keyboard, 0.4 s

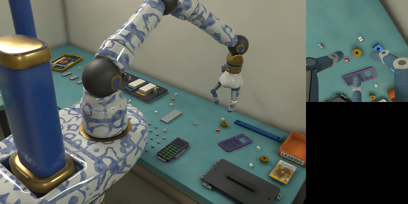R 314 615 1031, -2 100 1, 92 2 -39, 60, tips 0 -38 146, 33 19 146, -33 19 147. Base. Camera 1516, 1 51 86, 100 -2 0

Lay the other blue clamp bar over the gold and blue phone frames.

> d69 s16 q32 l1 x2 thumb 0 1 0
